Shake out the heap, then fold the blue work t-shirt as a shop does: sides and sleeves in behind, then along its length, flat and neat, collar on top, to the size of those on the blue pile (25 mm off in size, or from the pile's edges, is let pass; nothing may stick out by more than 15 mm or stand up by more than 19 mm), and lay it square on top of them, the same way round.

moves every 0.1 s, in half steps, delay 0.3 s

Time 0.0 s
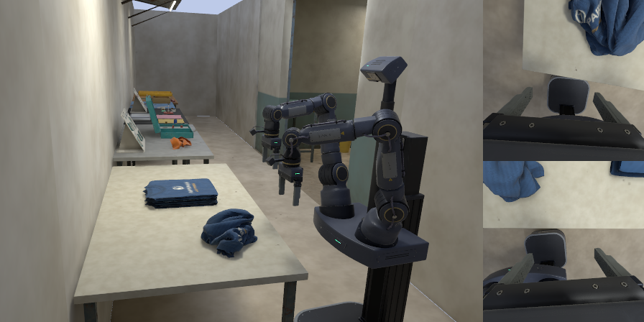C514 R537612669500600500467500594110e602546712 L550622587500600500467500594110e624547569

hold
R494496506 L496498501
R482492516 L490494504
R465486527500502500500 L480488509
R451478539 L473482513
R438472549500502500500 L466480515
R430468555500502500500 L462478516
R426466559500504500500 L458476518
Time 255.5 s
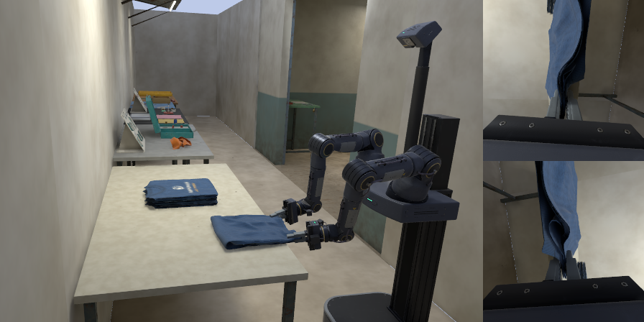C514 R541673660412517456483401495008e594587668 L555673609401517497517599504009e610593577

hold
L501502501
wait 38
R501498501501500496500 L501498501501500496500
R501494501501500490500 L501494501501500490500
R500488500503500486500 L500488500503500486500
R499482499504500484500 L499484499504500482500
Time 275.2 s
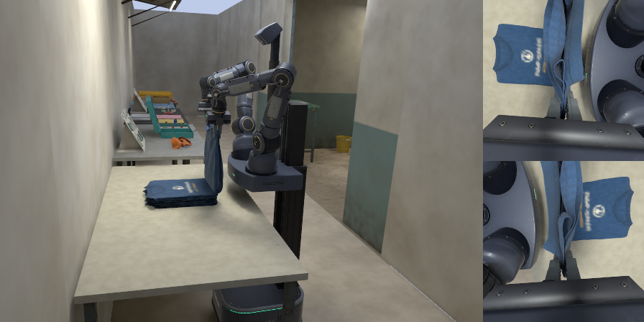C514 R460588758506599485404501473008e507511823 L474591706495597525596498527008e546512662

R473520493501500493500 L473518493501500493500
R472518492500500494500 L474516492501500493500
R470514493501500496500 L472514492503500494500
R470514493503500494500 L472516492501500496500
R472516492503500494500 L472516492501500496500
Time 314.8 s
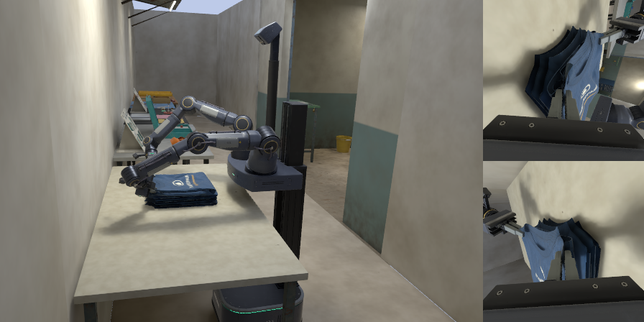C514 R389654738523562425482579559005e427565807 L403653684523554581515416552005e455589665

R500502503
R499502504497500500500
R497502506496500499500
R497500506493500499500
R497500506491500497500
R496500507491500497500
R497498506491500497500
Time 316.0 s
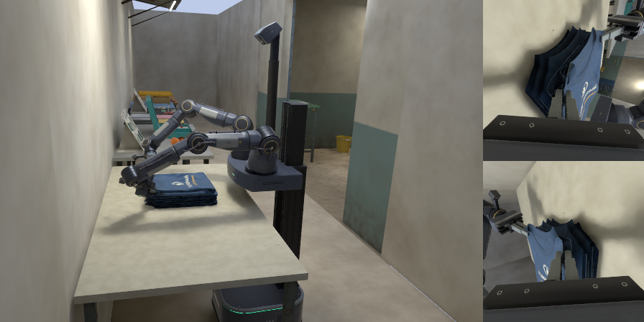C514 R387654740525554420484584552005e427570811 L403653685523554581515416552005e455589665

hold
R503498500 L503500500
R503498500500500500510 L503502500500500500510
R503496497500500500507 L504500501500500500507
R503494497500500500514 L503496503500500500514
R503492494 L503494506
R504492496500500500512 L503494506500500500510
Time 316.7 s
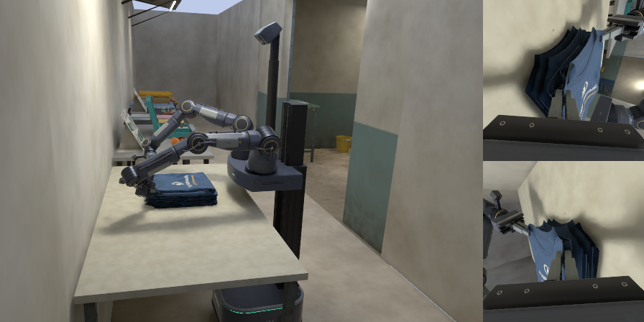C514 R387654740525553419484585551005e426570811 L403653684523554581515416552005e455589665

R504494496 L504494504
R503496497500500500516 L504494504500500500516
R503496497 L503496503
L501498499
R500500506 L500500492
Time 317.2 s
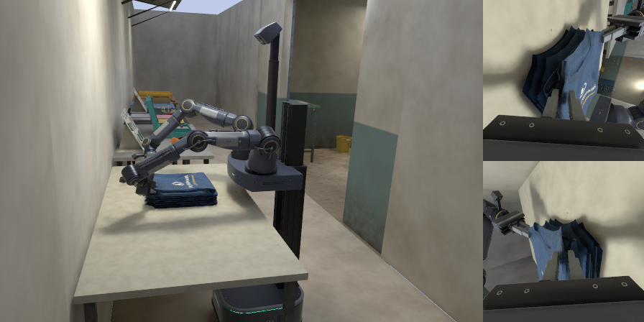C514 R388652739525553419484585551023e427569811 L403652685523554581515416552024e455586666

R500500511 L498500487
R499502516 L497500483
R497500517 L496500482
R496500521 L495500479
R496498524 L495498476500498500500
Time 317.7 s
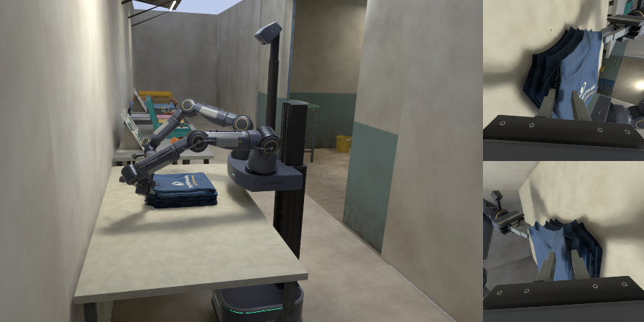C514 R387652740525553419485585551028e427569811 L403651684523554581515416552028e455587665

R496496524 L494496469499496501500e507550490
R496494521 L497494477499498501500e507560493
R497494514 L503496494500502500500e506548494
L506498506503504500500
hold
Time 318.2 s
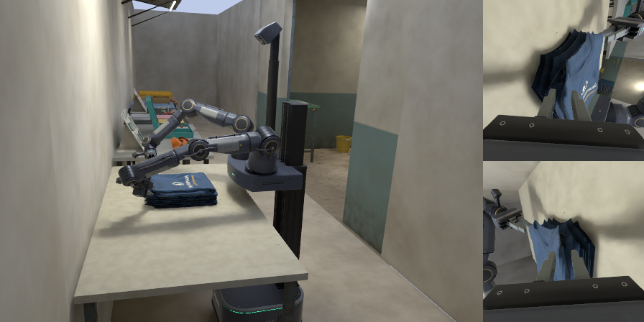C514 R386652745525553419484585551028e427569813 L401651678522555581514416553028e456597662

R503500500 L503500500
hold
hold
R504494501500498503500 L503496500499502501500e493474513
R506488503502494507497 L506488500496506504497e483446526
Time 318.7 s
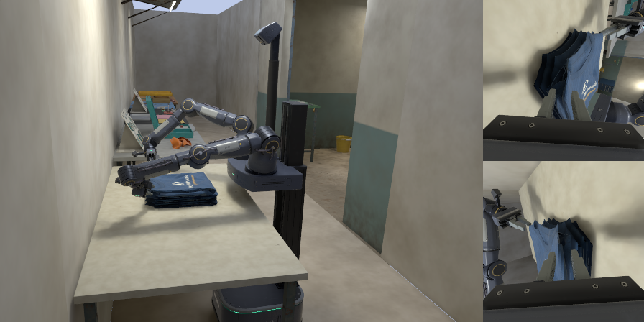C514 R386651747525553419485585551028e428569814 L401650677523554581515416552028e458603661

R509478506503486511500 L510478501494510509500e476422538
R511472506504482513500e507470487 L516472498492512511500e479416544
R514466508506478517500 L518466498489514514500e485416550
R513460510506476520500 L520460497487514516492
R519468510507474521495 L523468500489516517500
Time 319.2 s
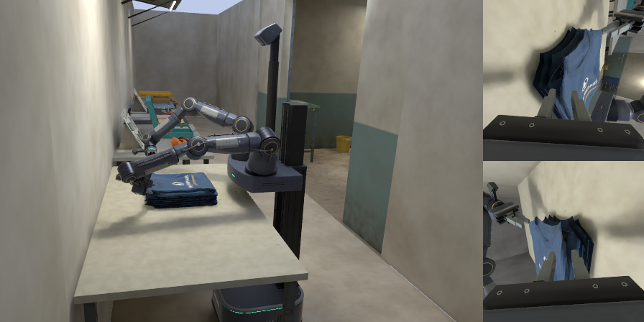C514 R387648748527556422476583551028e429567814 L402648677524557578521418554028e455594665

R520468508507476521493 L524468501489516517500e502426535
R526470505506476520500 L526470505487516516500e508426538
R530472504506474520500 L530472510487518516497
R531478502506474520500 L531476511487518516500
R533478501507474521496 L533478512489516517500
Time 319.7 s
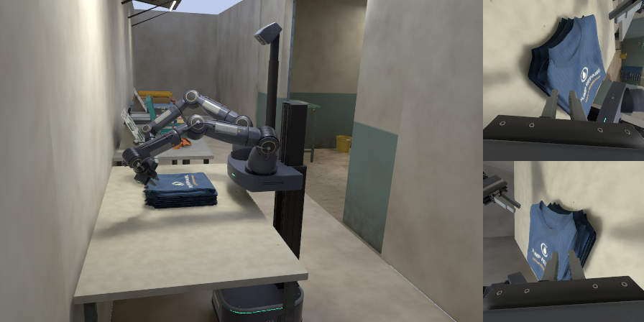C514 R391639750532565431452574548018e432556812 L407639677524568569539428557019e453573677

R534478502507476521500 L534478514489516517500
R534476502507476521500 L534478514487516516496
R534476502507474521500 L533478512487516516500
R533478501507474518497 L531478511489516517500
R533478501507474518500 L531478511489518517500
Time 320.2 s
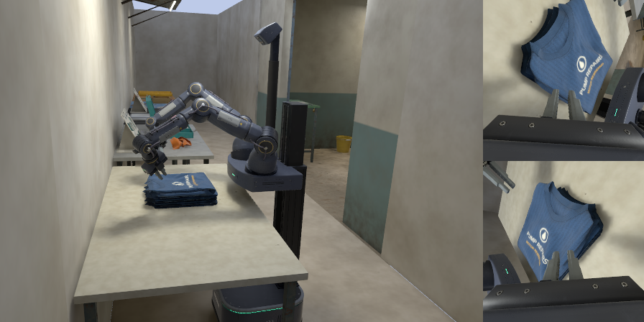C514 R399633751533575443430560539014e437545810 L415633680523578558558441557012e457556689

R534478502507476521500 L531478514487516516497e532454545
R534476502507474521500 L531476514487516516500e535456545
R533476501506474520500 L533476512489516517500e537456539
R530478501506474520500 L530478512489516517500
R531478502507476521497 L531478514489516517500
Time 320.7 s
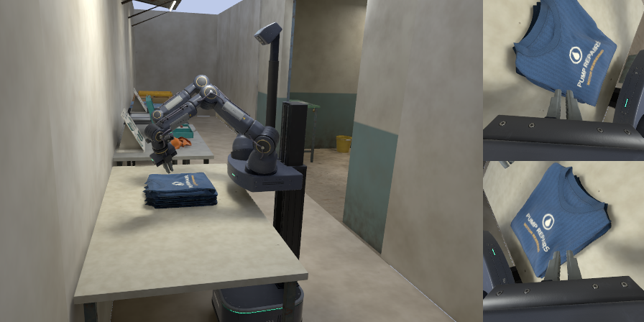C514 R407627751530584455413544524011e444535809 L423627683518587546573457553008e464542700

R531478502507476521500 L530478512487516516500
R533476501507474521496 L530476512489516514503
R531476502507474521500 L531476514487516516503
R531476502506476520491 L531476514489516517492
R530476501506476520500 L531478514489516517500e554466528
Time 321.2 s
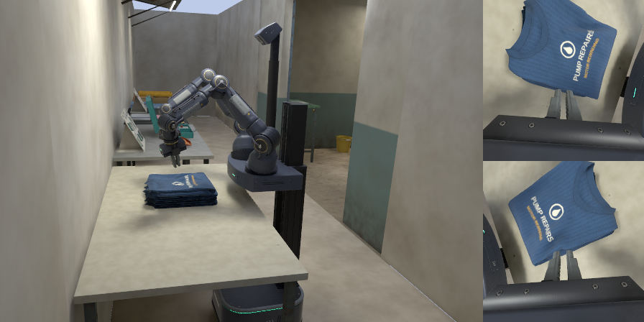C514 R414622752523591466404526505011e453526809 L430621687510593535585474545008e475530710

R531476500509474520500 L530476512489516517500e555470526
R530478501507478518500 L527478512489516514500
R527480501506480517500 L526480511490514513500
R521484501504482513500 L521484510492510511500
R514488500504486510500 L516488507494508509500
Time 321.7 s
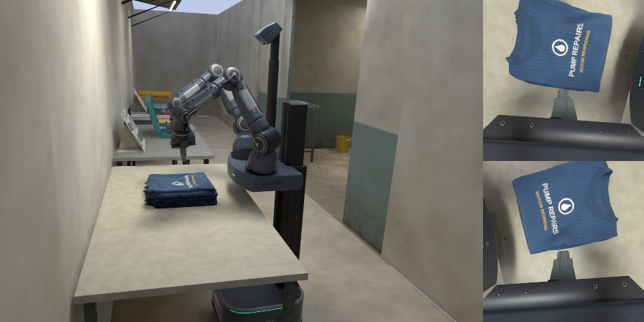C514 R422615752512596476402509484000e464518809 L437615690500597525594491534000e490521717

R508494500 L510494504
R506498500500498503500
hold
hold
R501508499501500501500 L491508497499500501500
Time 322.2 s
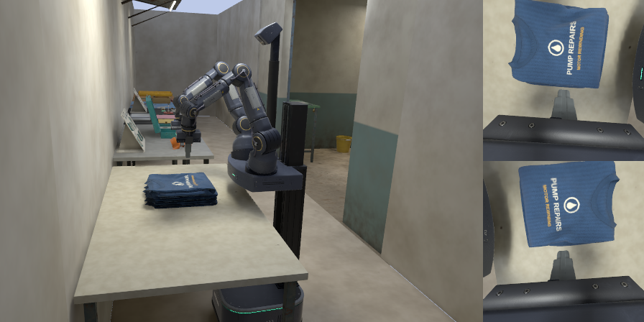C514 R425612752506598480404500473000e471515810 L441612692495598520596500527000e500516719

R503518497503500500510 L480518495497500500500
R506530494506500500508 L467530493496500499500
R506538494507500501512 L459538491493500499500e446534512
R507544493507500504500 L450544488491500497500e439542514
R510548493509500503511 L445548488491500497500e436548508
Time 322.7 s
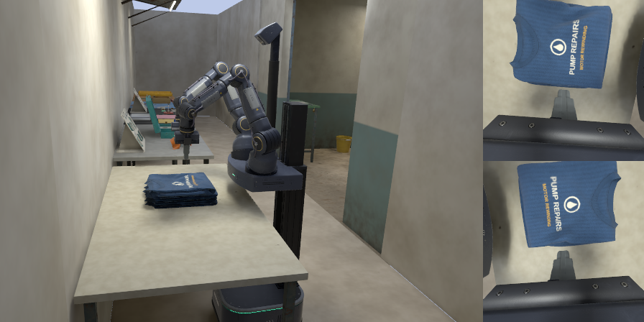C514 R426615752506598481404500473000e470515810 L438614691495598519596500527000e498517719

R508550491509500503500 L443552487493500499500e439550505
R508550491509500503505 L443552487492500500500
R508550494509500503500 L443550487490500499500
R510550493509500503506 L442550488490500499500
R508550491509500503500 L443550487492500500500
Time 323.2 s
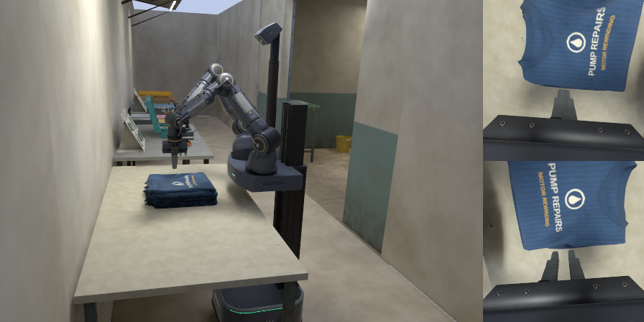C514 R427626750503599488404500473022e463518804 L425627688497599512596499527000e482528721

R508550491509500503504 L443550487493500499500e450562496
R507546493509500503500 L446546487493500499500
R507542493507500504500 L453542491493500499500
R507532496506500503500 L463534492494500500500
R506526497504500501500 L474526495494500500500
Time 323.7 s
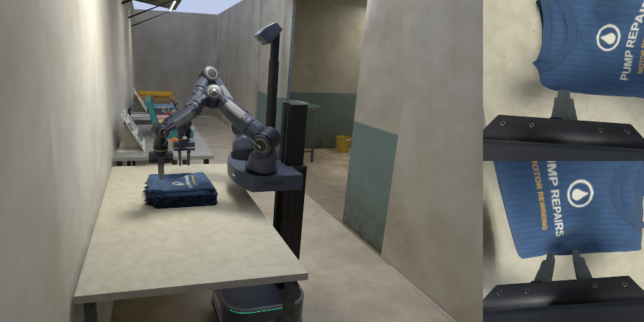C514 R429639748501600496404500473032e456522795 L409639684500600504596499527000e469543721

R504520499 L487520496
R503520500500500500503 L497518500
R501520504 L501518499
R500518506 L503518500
R500514506 L503516500
